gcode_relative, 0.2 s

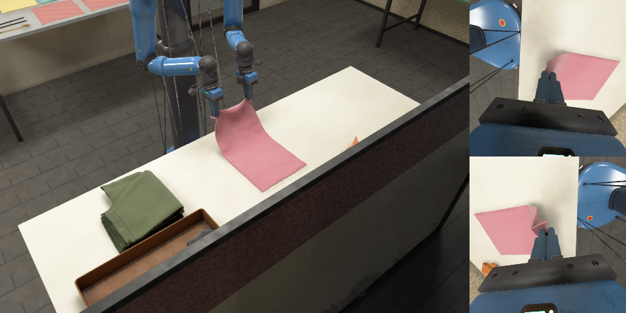R 355 -111 175, 17 0 -99, -99 -1 -17, 5. L 354 82 175, 17 0 -99, 99 1 17, 3. Base. Camera 1502 -910 1246, -57 45 -69, 62 78 0

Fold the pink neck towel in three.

T1 G91 G1 X12.1 Y-1.7 Z-8.2 A0.1 B1.0 C0.0 S7.1
T2 G91 G1 X11.8 Y-0.7 Z-8.2 A0.2 B0.7 C0.0 S1.6
